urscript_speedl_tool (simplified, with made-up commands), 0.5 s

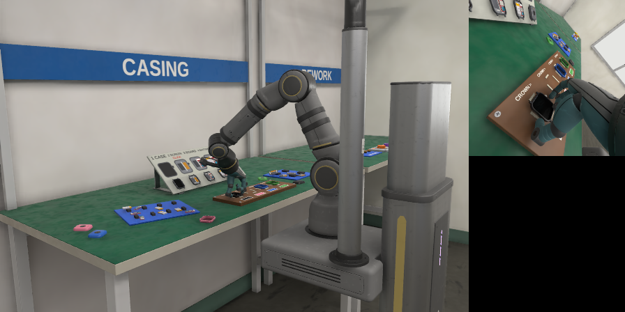R 1 351 1349, -3 100 1, 66 1 76, 30, tips 13 10 91, 13 69 91, 5 37 59. Base. Camera 364, 0 15 99, 100 2 0

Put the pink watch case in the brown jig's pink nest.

speedl(in_tool([-0.001, -0.005, -0.020, 0.00, 0.00, -0.01]), a=5)
rq_move(148)
set_thumb([0.000, -0.006, 0.004])
set_index([0.001, 0.006, 0.004])
set_middle([0.000, 0.000, 0.000])
set_base([0.000, 0.000, 0.000])
